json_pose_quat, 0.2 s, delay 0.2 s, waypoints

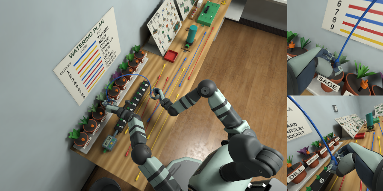R 630 -152 115, 85 44 -30, 47 -88 6, 3, tips 14 27 91, 15 46 92, 5 38 53, -8 36 47. L 774 75 138, 85 -43 -30, -48 -87 -12, 0, tips 19 -32 90, 15 -51 91, 5 -38 53, -8 -37 47. Base. Camera 242 293 1151, 34 -34 -88, -72 -70 -1
{"right": {"position": [0.630, -0.152, 0.115], "rotation": [0.121, -0.776, -0.215, -0.580], "gripper": 0.003, "thumb": [0.014, 0.027, 0.091], "index": [0.015, 0.046, 0.092], "middle": [0.005, 0.038, 0.053], "ring": [-0.008, 0.036, 0.047]}, "left": {"position": [0.774, 0.075, 0.138], "rotation": [0.100, 0.771, -0.238, 0.583], "gripper": 0.000, "thumb": [0.019, -0.032, 0.090], "index": [0.015, -0.051, 0.091], "middle": [0.005, -0.038, 0.053], "ring": [-0.008, -0.037, 0.047]}, "base": [0.000, 0.000, 0.000]}

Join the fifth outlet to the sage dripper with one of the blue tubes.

{"right": {"position": [0.631, -0.151, 0.115], "rotation": [0.123, -0.776, -0.221, -0.577], "gripper": 0.000, "thumb": [0.014, 0.033, 0.089], "index": [0.017, 0.040, 0.089], "ring": [-0.008, 0.036, 0.048]}, "left": {"position": [0.774, 0.075, 0.139], "rotation": [0.101, 0.773, -0.238, 0.580], "thumb": [0.017, -0.052, 0.076], "index": [0.020, -0.032, 0.078], "middle": [0.005, -0.037, 0.054]}}
